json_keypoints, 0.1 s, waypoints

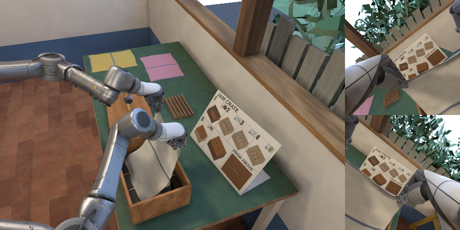R 799 -109 335, 19 0 -98, 98 -1 19, 0, tips 17 44 135, 18 57 136, 7 48 68, -11 47 60. L 804 99 341, 20 0 -98, -98 1 -20, 0, tips 17 -44 136, 18 -54 135, 7 -49 68, -11 -47 60. Base. Camera 542 -652 1046, 29 67 -68, 92 -38 2
{"right": {"points": [776.2, -109.1, 452.7, 789.5, -109.2, 333.0, 809.1, -109.4, 336.9], "thumb": [17.3, 43.6, 135.2], "index": [17.8, 57.2, 136.1], "middle": [7.0, 48.3, 67.8], "ring": [-10.9, 46.7, 60.3]}, "left": {"points": [780.0, 99.0, 458.1, 794.2, 98.7, 338.5, 813.8, 98.6, 342.5], "thumb": [17.3, -43.9, 135.6], "index": [18.3, -54.2, 135.3], "middle": [6.8, -48.8, 67.7], "ring": [-10.8, -47.0, 60.1]}, "base": [0.0, 0.0, 0.000]}

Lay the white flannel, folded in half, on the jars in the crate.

{"right": {"points": [776.4, -109.1, 452.7, 789.7, -109.2, 333.0, 809.3, -109.4, 336.8], "thumb": [22.3, 82.6, 114.3], "index": [25.4, 18.5, 114.4], "middle": [7.0, 48.1, 67.8], "ring": [-10.9, 46.8, 60.3]}, "left": {"points": [781.6, 98.7, 457.5, 794.8, 98.9, 337.8, 814.4, 98.8, 341.6], "thumb": [22.3, -83.2, 116.1], "index": [25.8, -17.5, 113.7], "middle": [6.8, -48.5, 67.9], "ring": [-10.8, -46.6, 60.5]}, "base": [0.0, -0.3, 0.000]}
